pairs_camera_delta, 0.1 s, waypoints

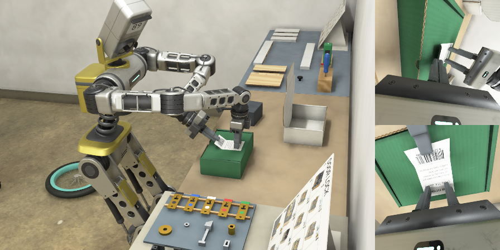R 201 72 1810, 0 88 47, 31 -45 84, 33. L 116 56 1833, 80 60 1, 50 -67 -55, 0. Base. Camera 989, -6 -89 -46

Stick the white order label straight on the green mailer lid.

R: position x=+0 y=+5 z=+2 rotation rx=-0.2 ry=-0.2 rz=+0.1 grip=+1 | L: position x=+0 y=-2 z=-1 rotation rx=+0.3 ry=-0.1 rz=+0.3 grip=+20 | base forward=+0 left=+0 turn_left=+0.0
